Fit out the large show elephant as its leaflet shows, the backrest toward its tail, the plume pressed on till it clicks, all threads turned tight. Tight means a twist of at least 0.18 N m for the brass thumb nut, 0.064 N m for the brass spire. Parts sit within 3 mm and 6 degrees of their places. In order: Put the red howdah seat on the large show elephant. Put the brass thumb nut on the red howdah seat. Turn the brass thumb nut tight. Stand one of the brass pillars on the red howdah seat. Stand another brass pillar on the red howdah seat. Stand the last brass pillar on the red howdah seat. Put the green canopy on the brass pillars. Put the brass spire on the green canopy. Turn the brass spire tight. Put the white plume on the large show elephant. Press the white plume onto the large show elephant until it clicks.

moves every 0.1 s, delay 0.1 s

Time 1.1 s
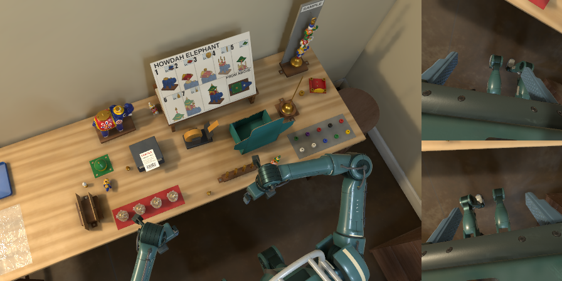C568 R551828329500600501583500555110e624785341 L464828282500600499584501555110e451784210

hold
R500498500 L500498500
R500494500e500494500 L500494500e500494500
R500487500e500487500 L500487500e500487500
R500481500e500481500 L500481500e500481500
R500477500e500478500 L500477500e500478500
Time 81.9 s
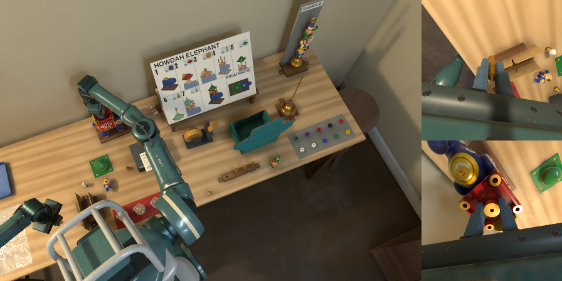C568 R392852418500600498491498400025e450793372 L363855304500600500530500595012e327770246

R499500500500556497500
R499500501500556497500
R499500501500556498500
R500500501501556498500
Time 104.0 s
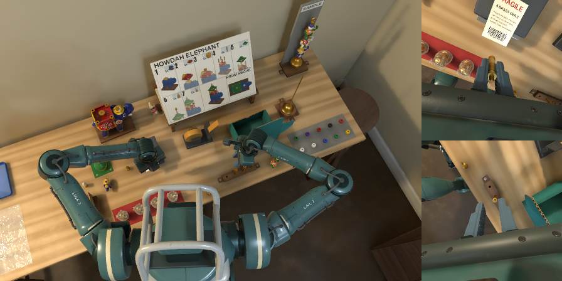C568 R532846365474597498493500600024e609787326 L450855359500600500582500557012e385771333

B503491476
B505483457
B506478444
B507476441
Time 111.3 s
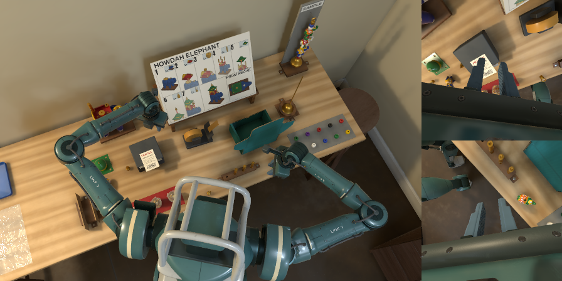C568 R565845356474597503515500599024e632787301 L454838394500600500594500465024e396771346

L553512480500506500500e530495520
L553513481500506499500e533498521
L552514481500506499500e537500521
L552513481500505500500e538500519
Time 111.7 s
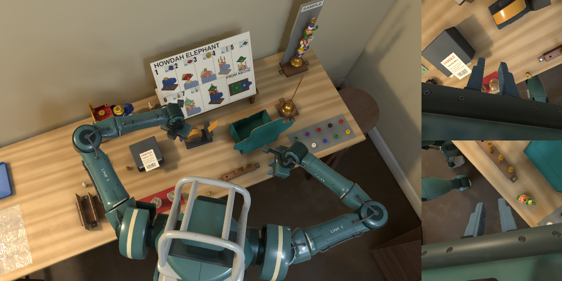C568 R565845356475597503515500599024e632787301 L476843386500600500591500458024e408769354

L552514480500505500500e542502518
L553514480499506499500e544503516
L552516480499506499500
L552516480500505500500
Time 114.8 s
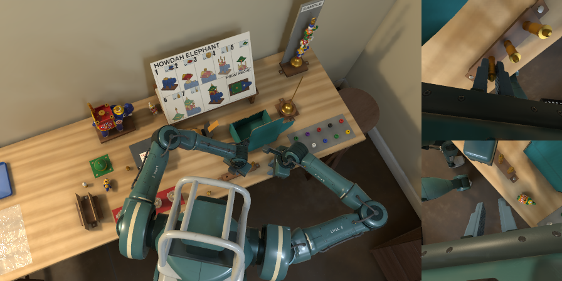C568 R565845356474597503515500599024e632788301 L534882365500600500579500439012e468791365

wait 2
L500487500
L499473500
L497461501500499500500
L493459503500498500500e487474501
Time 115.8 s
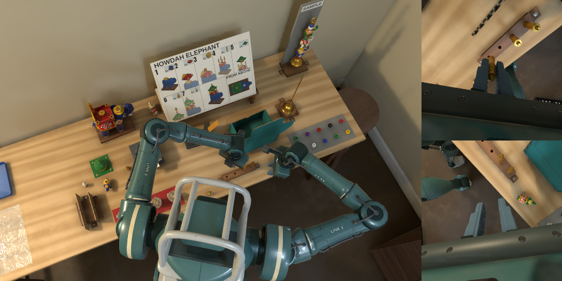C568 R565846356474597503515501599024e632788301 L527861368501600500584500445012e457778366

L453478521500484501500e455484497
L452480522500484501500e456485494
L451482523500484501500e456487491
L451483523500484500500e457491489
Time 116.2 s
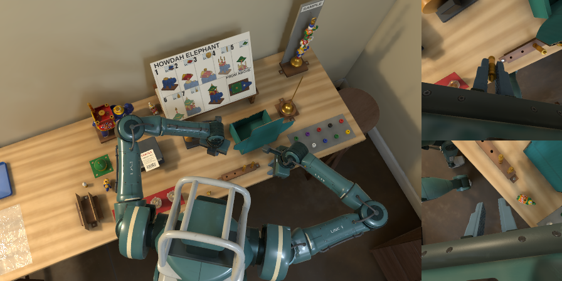C568 R565845356474597503515500599024e632787301 L508852376501600501594500465012e438771365

L450483523500484500500e458493487
L450484522500483501500e460495486
L450485523500483501500e464496485
L450486523500484500500e466498484
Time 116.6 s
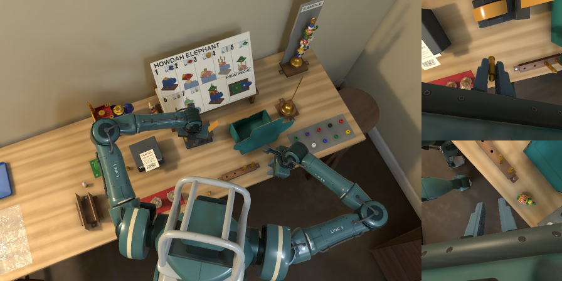C568 R565845356474597503515500599024e632787301 L487845386501600501599499489012e420768360

L450487523500484500500e468499483
L450488523500483500500e472500484
L449488523500483501500e476501485
L449489523500483501500e477503485
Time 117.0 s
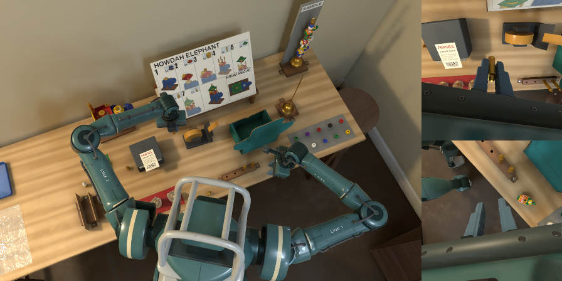C568 R565845356474597503515500599024e632787301 L466839395501600501599499513012e406767353

L449490523500483500500e481503487
L449491523500483500500
L450492523500483500500
L449493523500483501500
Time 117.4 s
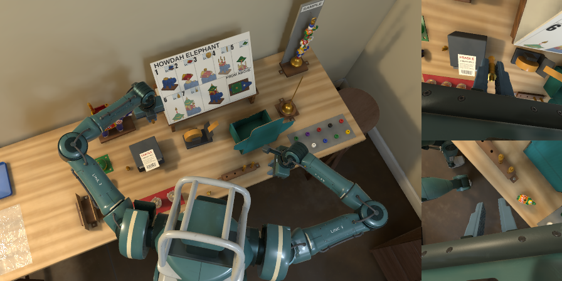C568 R565845356474597503515500599024e632787301 L445835405501600500593499537012e398769347

L449495523500483501500e494503495
L449497523500483500500e497503498
L449499524501483500500e500505502
L449502523501483500500e501511506
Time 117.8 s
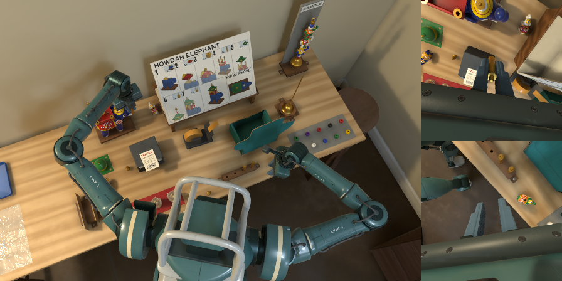C568 R565845356474597503515500599024e632787301 L424833414500600500581500558012e395771345

L450506523500483501500e505515509
L452509522500484501500
L461511518500487501500
L472510513501490500500
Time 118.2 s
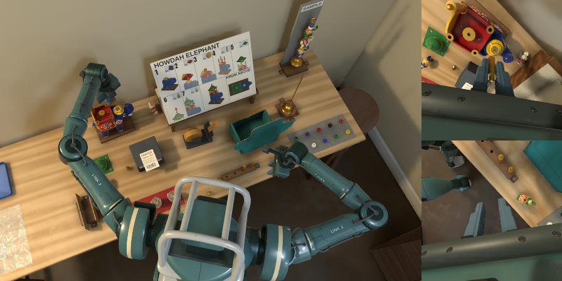C568 R565845356474597503515500599024e632787301 L403835424500600500565500576012e397776349

L486506507
hold
hold
hold
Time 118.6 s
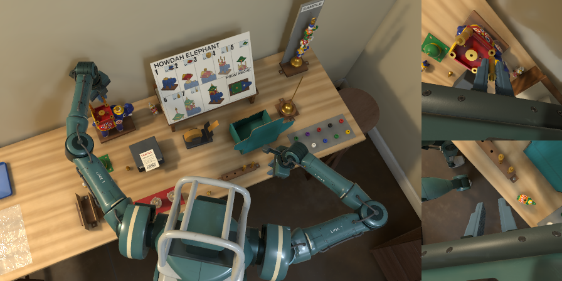C568 R565845356474597503515500599024e632787301 L395838427500600501558499582012e400779352

L500505500
L500511501
L500514501
L500512501
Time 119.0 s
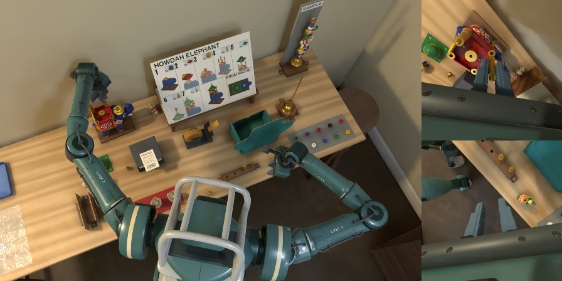C568 R565845356474597503515500599024e632787301 L395840427500600501558499582012e400780352

L500511500
L500509500
L500506500
hold
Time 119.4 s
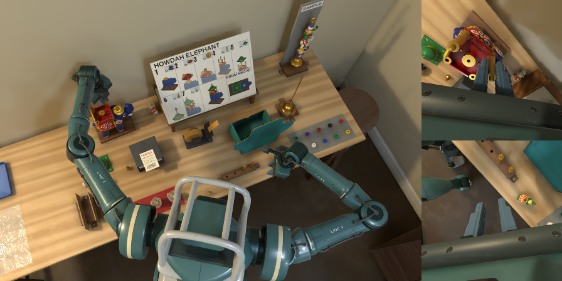C568 R565845356474597503515500599024e632787301 L395844427500600501558499582012e399782352

hold
L500500500500500500512
hold
hold
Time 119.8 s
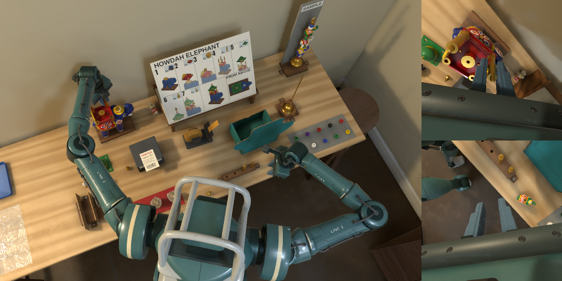C568 R565845356474597503515500599024e632787301 L395845427500600501558499582020e400783352

hold
R502501499 L500498500
R510506492 L500487500
R520513483 L502474498
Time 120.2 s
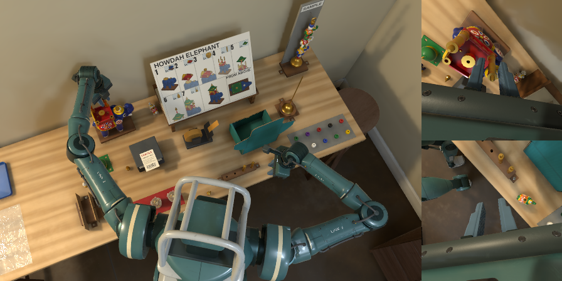C568 R566846356474597503515500599024e632787300 L395845427500600501558499582024e400783352

R530519474 L509464493500501500500e496480493
R536522470 L516462488500502500500
R531520473500499500500 L526467480499503500500
R523515480 L535474474499504500500
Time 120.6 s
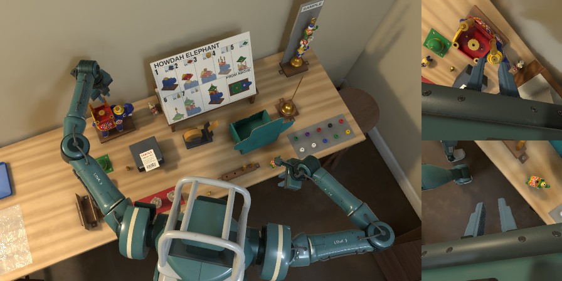C568 R576853347474597504515500599024e636791285 L398832425500600501559499581024e398776349

R512508490 L540481472500505500500
L544486471500505500500e489489485
L546491470499505500500e494489489
L547495471499506500500
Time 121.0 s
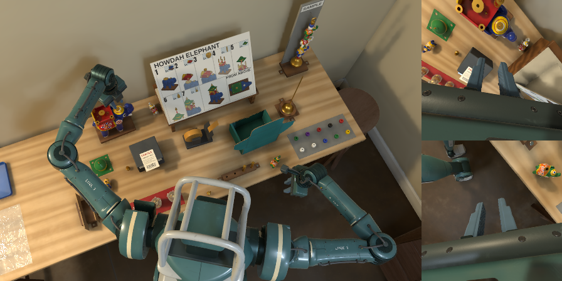C568 R583857341474597503514500599024e637793276 L417823412500600501565499576024e391770342

L548498472499506500500
L549500473499506500500
L550501474499505499500
L550503475499505499500e511491507
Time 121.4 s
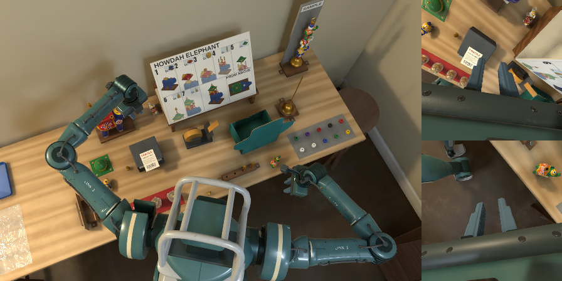C568 R583857341474597503514500599024e637793276 L437822400499600501571500571024e391768340

L550505475499506500500e515489510
L550505476500506500500e518490512
L551506478500506499500e521492514
L551508479499505499500e526493517
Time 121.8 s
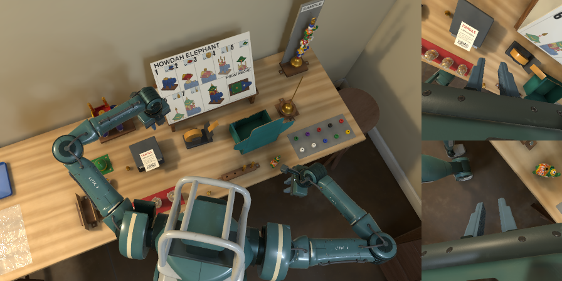C568 R583857341474597503514500599024e637792277 L457823390499600501576500565024e397764344

L551509480499505500500e529493518
L552509481500506500500e533494519
L552510482500506499500e536495518
L552511483500506499500e540497518
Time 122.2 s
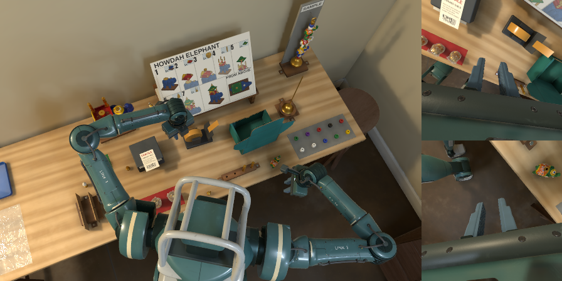C568 R583856341474597503514500599024e637792277 L479827382499600500581501558024e410761352

L551513484500505500500e542499517
L551514486500505500500e544501515
L552515487499505499500e546504514
L551516488500505499500e547506511
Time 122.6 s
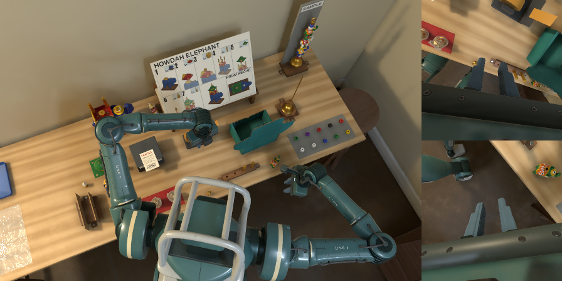C568 R583857341474597503514500599024e637793277 L500833376499600500585501552024e427760359

L551518488500505499500e548509509
L551520489500506500500e549512506
L550521491500506499500e549515504
L548524492500505499500
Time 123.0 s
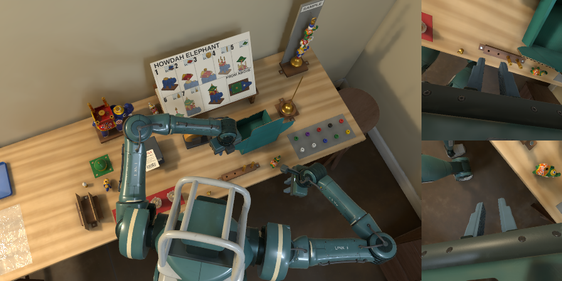C568 R583857341474597503514500599024e637793277 L522840371499600500589501545024e448764363

L546528493500504499500
L541533494500504500500
L530538496
L518540499501502499500e523524498
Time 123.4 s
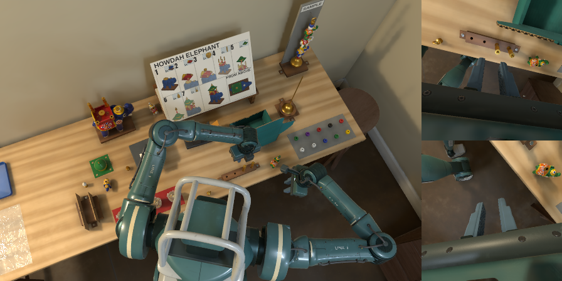C568 R583857341474597503514500599024e637792277 L540853368499600499592501540024e467773363

R500500500 L507536501501501499500e512518499
L502529501
L500517500
hold
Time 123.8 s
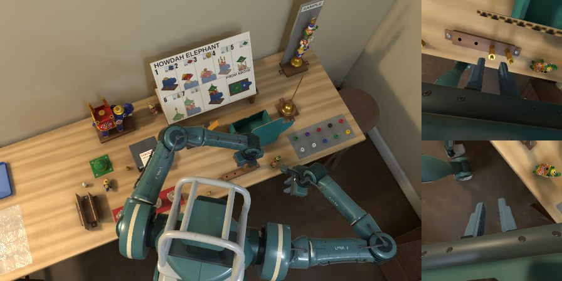C568 R583857341474597503514500599024e637793276 L543867368499600500592501538024e474782362

hold
hold
L500510501
L499521501
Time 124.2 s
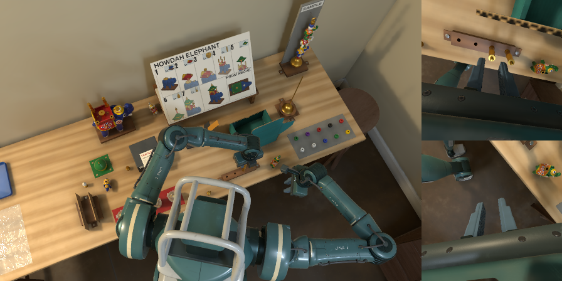C568 R583857341474597503514500599024e637793276 L543867368500600500592500539024e475783362

L499527500
L500526500
L500523500
L500518501500500500482
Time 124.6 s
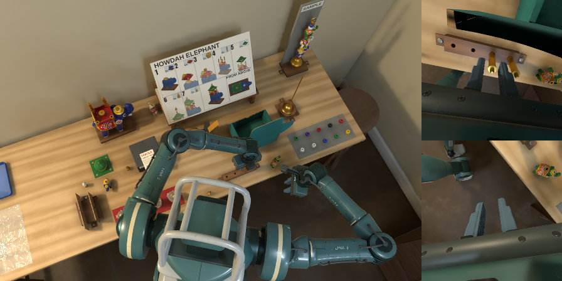C568 R583857341474597503514500599024e637793276 L543878368499600500592501538024e476789362

L500512500
L500505500
L500502500
hold
